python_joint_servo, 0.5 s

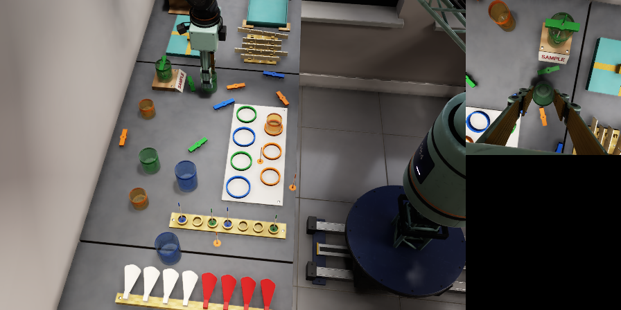R joints 16 49 94 0 37 -16, 837 -229 887, 0 0 -100, 0 -100 0, 55. Torso joints 159. Base. Camera 650 799 1979, 5 -55 -84, -99 -10 0
arm.servo_j([0.277, 0.862, 1.641, -0.001, 0.640, -0.276])
arm.gripper.move(0.055)
torso.move(0.159)
base.move(0.000, 0.000, 0.000)

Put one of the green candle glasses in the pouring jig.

arm.servo_j([0.274, 0.836, 1.654, -0.001, 0.651, -0.272])
arm.gripper.move(0.050)
